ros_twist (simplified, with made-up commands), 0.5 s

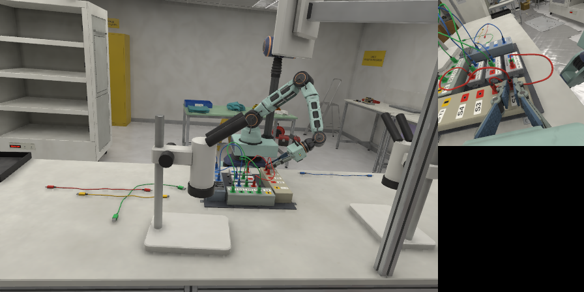R 371 44 84, 1 -83 -55, -100 -1 0, 12. Base. Camera 1693 -372 606, -95 10 -31, 8 99 8

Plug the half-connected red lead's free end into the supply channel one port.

twist: {linear: {x: 0.003, y: 0.002, z: 0.018}, angular: {x: -0.06, y: -0.01, z: 0.00}}
gripper: {position: 0.000}
cmd_vel: {linear: {x: 0.000, y: 0.000}, angular: {z: 0.000}}
